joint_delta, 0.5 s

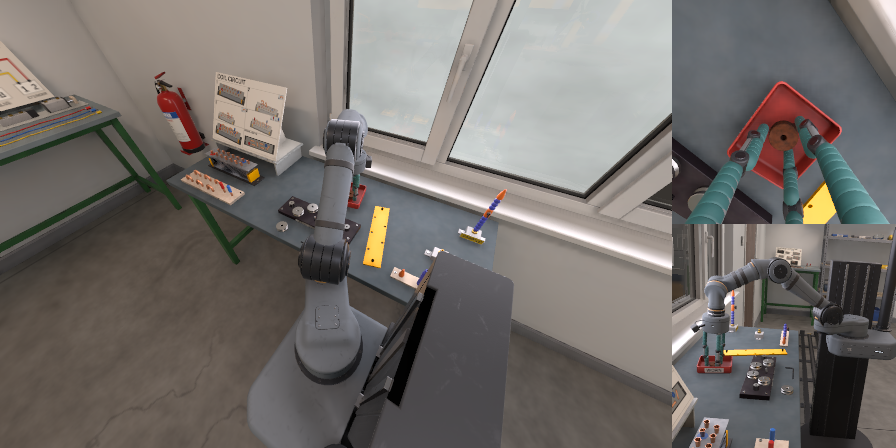R joints 56 14 46 71 -20 72 89, 306 -567 20, 1 -3 -100, 2 -100 3, 48. Torso joints 628. Base. Head -59 49. Camera -20 102 669, 34 -56 -75, -86 -51 0

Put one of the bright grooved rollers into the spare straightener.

R507490475475478562482503
